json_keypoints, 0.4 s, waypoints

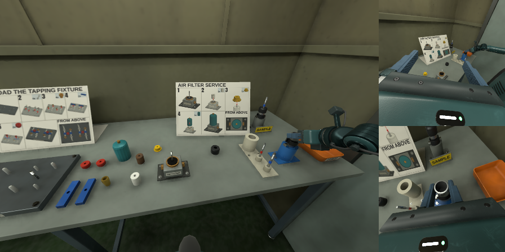R 538 -439 125, 82 2 -58, 3 -100 0, 31. L 278 278 384, 74 -67 -7, -68 -73 -12, 110. Base. Head 0 33. Camera 119 0 444, 84 0 -54, 0 -100 0
{"right": {"points": [439.7, -441.7, 193.9, 537.0, -413.1, 124.8, 538.4, -464.5, 124.5]}, "left": {"points": [189.9, 359.1, 392.9, 234.3, 231.1, 376.9, 322.2, 325.7, 391.9]}, "base": [0.0, 0.0, 0.000], "head": [0.002, 0.575]}

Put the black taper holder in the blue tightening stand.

{"right": {"points": [438.9, -443.1, 181.8, 537.2, -429.0, 113.7, 537.9, -449.0, 113.6]}, "left": {"points": [189.5, 359.5, 392.8, 233.9, 231.5, 376.9, 321.8, 326.1, 391.9]}, "base": [0.1, 0.1, 0.000], "head": [0.004, 0.566]}
